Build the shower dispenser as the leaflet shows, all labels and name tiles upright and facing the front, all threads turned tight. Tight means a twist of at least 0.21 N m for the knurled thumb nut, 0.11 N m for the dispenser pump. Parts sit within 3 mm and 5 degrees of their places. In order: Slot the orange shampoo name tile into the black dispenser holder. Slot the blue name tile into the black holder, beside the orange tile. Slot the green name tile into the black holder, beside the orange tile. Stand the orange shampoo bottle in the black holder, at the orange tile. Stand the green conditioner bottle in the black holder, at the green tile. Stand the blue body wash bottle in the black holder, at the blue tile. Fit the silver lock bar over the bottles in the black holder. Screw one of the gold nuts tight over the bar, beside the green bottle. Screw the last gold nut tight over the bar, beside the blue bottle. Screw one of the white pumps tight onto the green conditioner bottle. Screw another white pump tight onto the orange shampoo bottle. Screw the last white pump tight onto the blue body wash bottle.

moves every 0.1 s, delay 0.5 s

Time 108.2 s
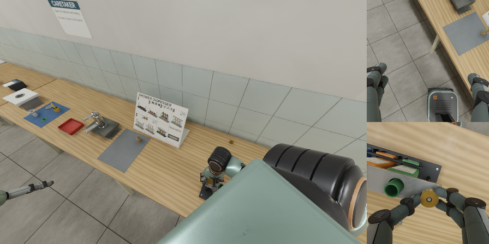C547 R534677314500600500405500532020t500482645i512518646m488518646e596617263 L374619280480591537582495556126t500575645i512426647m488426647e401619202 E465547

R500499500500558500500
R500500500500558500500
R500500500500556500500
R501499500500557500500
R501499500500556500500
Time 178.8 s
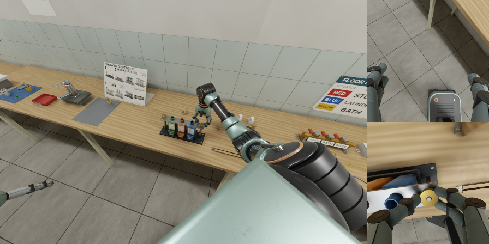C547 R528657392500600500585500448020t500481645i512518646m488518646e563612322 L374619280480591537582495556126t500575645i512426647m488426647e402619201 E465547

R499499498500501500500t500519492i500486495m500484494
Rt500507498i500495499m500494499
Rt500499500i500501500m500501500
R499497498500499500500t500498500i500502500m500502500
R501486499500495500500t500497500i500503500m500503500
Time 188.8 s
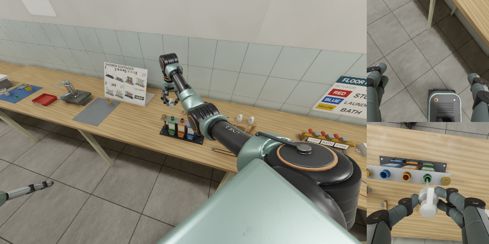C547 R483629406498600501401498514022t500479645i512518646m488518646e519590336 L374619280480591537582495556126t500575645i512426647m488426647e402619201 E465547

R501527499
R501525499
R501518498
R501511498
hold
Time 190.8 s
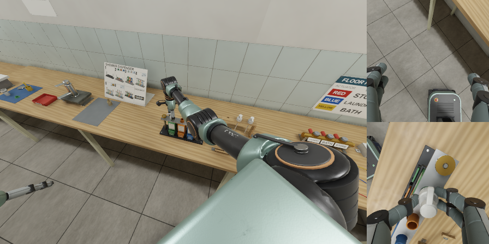C547 R483655407501600502498498600022t500479645i512518646m488518646e518593334 L374619280480591537582495556126t500575645i512426647m488426647e402619201 E465547

R501500500500558500500
R502501500500558500500
R502500500500559500500
R502500500500559500500
R502501500500559500500
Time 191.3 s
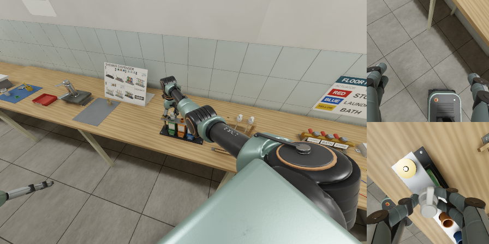C547 R483655407502600500588498548022t500479645i512518646m488518646e517590336 L374619280480591537582495556126t500575645i512426647m488426647e402619201 E465547

R502500499500554500500
R502500499500535500500
hold
hold
hold
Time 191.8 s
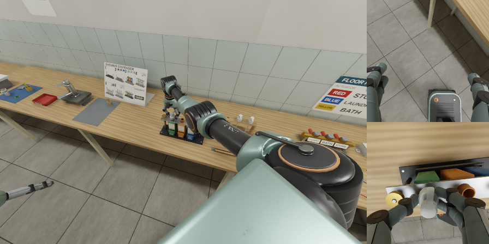C547 R483655407501600498579498438022t500479645i512518646m488518646e516586337 L374619280480591537582495556126t500575645i512426647m488426647e402619201 E465547

Rt500510497i500492498m500491497
R502500499500501500500t500501500i500499500m500499500
Rt500498500i500501500m500501500
R501500499500496500500t500497500i500502500m500502500
R501500499501476501500t500496500i500503500m500503500
R500499499501455501500t500493500i500509500m500509500
R501498498500446500500t500495501i500509500m500510500
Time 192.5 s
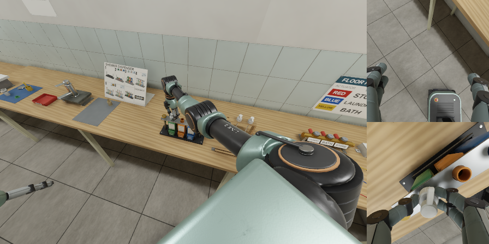C547 R483655407501600497564498423023t500479645i512518647m488519647e517586337 L374619280480591537582495556126t500575645i512426647m488426647e402619201 E465547

R501497497500444500500i500507500m500506500
R501498497500444500500t500498500i500503500
R501499497500444500500t500499500
R501498498500444501500
R502499498500444501500
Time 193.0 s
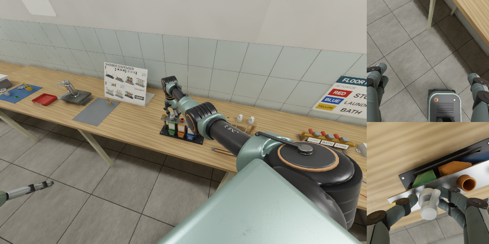C547 R483655407501600498591498459035t500473645i512524647m488525647e517587336 L374619280480591537582495556126t500575645i512426647m488426647e402619201 E465547

R502499498500443500500
R502499498500444500500
R501498498500444501500
R502498498500444501500
R502498498500443500500
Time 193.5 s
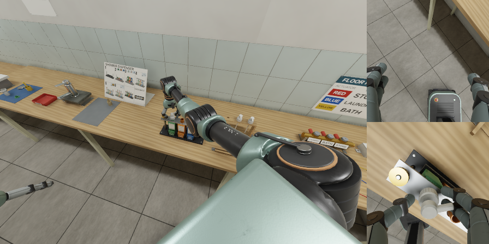C547 R483655407501600500574499568042t500470646i512529647m488530647e518591335 L374619280480591537582495556126t500575645i512426647m488426647e402619201 E465547

R502499498500444500500
R501499498500443500500
R502499499500443500500
R502499499499443500500
R502498499499443500500
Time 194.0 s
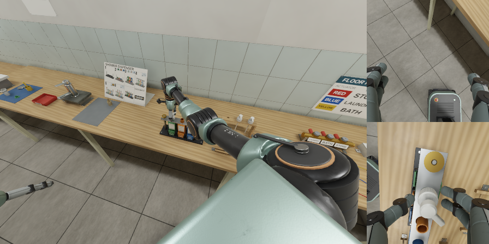C547 R483655406500600501488499599042t500470646i512529647m488530647e519593334 L374619280480591537582495556126t500575645i512426647m488426647e402619201 E465547

R501498499500444500500
R501499499501444500500
R501498499500444500500
R501498499500443500500
R501498500500443500500
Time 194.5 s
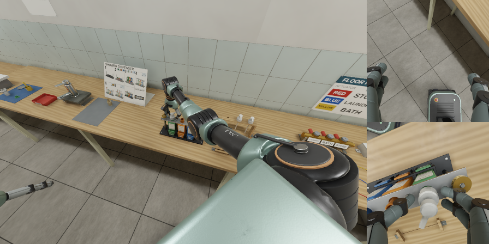C547 R483655406499600500404499527042t500470646i512529647m488530647e519593335 L374619280480591537582495556126t500575645i512426647m488426647e402619201 E465547

R501499499500444500500
R500498499501444500500
R500499498501443500500
R500499498501445500500
R500498499500460500500
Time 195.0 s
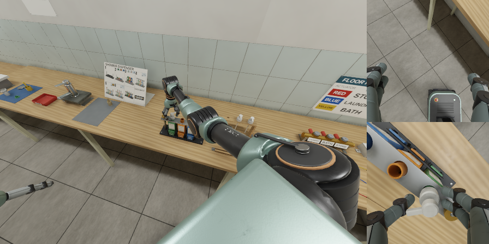C547 R483655407499600500422499437042t500470646i512529647m488530647e519591335 L374619280480591537582495556126t500575645i512426647m488426647e402619201 E465547

R501498499500483500500
hold
hold
R501499498
R501499498
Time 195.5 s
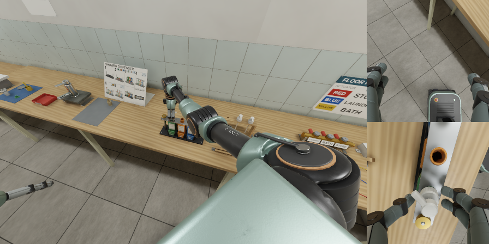C547 R483655407500600500517500402042t500470646i512529647m488530647e518590335 L374619280480591537582495556126t500575645i512426647m488426647e402619201 E465547

hold
R501498497
hold
hold
Rt500502500i500498500m500498500
R501499499t500505500i500495500m500495500
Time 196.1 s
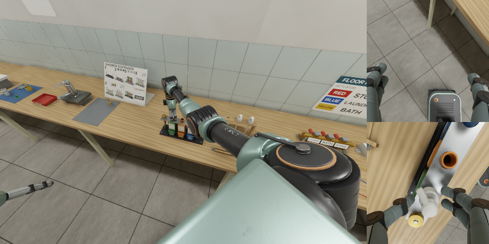C547 R483655407500600500520500402042t500470646i512529647m488530647e518591335 L374619280480591537582495556126t500575645i512426647m488426647e402619201 E465547

Rt500505500m500495500
Rt500505500i500495500m500494500
Rt500505500i500495500m500494500
Rt500505500i500495500m500495500
Rt500505500i500495500m500494500
R501499498500504500500t500501500i500495500m500494500
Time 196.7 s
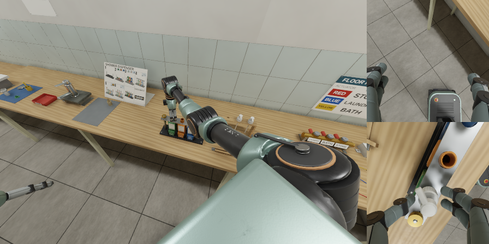C547 R483655407500600500520500402035t500474646i512525647m488526647e518591335 L374619280480591537582495556126t500575645i512426647m488426647e402619201 E465547

R501499498500523500500t500505499i500496499m500496499
R502499498500544500500t500513495i500491496m500491496
R502500499500555500500t500521491i500486494m500486494
R502499499500557500500t500522490i500485494m500484494
R502498498500557500500t500522491i500484495m500484494
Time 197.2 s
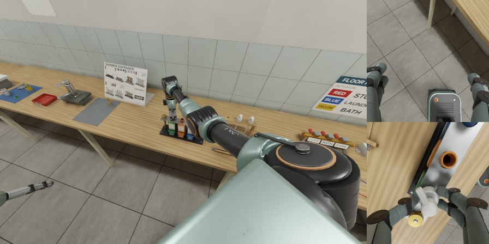C547 R483655407500600500518500402025t500478646i512521647m488520647e518591335 L374619280480591537582495556126t500575645i512426647m488426647e402619201 E465547

R502499498501558500500t500521491
R502499498501557500500
R501499497500557500500i500484494
R501499498500557500500
R501499498500556500500
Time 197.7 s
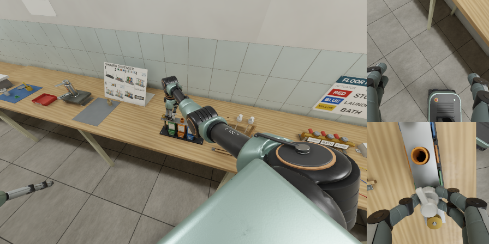C547 R483655407500600500431500428022t500480645i512519646m488519646e519592335 L374619280480591537582495556126t500575645i512426647m488426647e402619201 E465547

R501499498500556500500
R501499497500557500500
R501499497500556500500
R500499498500556500500
R500499498500558500500
